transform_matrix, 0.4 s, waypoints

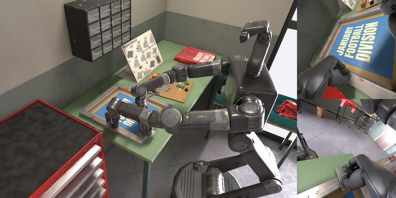R 466 89 59, -12 -5 -99, -39 92 0, 14, tips 15 32 124, 21 61 125, 4 62 126, -13 63 122, -27 64 109. L 654 96 40, -7 15 -99, -49 85 16, 0, tips 12 -43 123, 21 -45 123, 5 -48 124, -12 -51 122, -28 -88 110. Base. Camera 336 986 975, 12 -78 -61, -98 -19 5
right matrix: -0.911 -0.393 -0.124 0.466 -0.389 0.919 -0.054 0.089 0.136 -0.001 -0.991 0.059; gripper: 0.014; thumb: 0.015 0.032 0.124; index: 0.021 0.061 0.125; middle: 0.004 0.062 0.126; ring: -0.013 0.063 0.122; little: -0.027 0.064 0.109
left matrix: -0.867 -0.492 -0.072 0.654 -0.497 0.855 0.148 0.096 -0.012 0.164 -0.986 0.040; gripper: 0.000; thumb: 0.012 -0.043 0.123; index: 0.021 -0.045 0.123; middle: 0.005 -0.048 0.124; ring: -0.012 -0.051 0.122; little: -0.028 -0.088 0.110
base: 0.000 0.000 0.000

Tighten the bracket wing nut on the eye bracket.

right matrix: -0.911 -0.393 -0.126 0.467 -0.389 0.919 -0.055 0.090 0.137 -0.001 -0.991 0.057; gripper: 0.007; thumb: 0.015 0.035 0.125; index: 0.021 0.058 0.126; middle: 0.004 0.056 0.126; ring: -0.013 0.058 0.122; little: -0.027 0.059 0.109
left matrix: -0.867 -0.491 -0.086 0.650 -0.499 0.853 0.152 0.100 -0.001 0.175 -0.985 0.021; gripper: 0.001; thumb: 0.021 -0.082 0.098; index: 0.019 -0.026 0.112; middle: 0.005 -0.038 0.118; little: -0.027 -0.087 0.110
